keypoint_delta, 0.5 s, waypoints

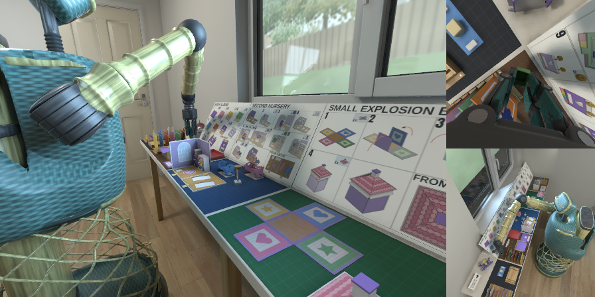R -212 217 1315, 0 100 0, 91 0 -40, 26. Camera 304, -1 24 97, 100 5 0

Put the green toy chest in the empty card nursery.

R500392500504500498496500502
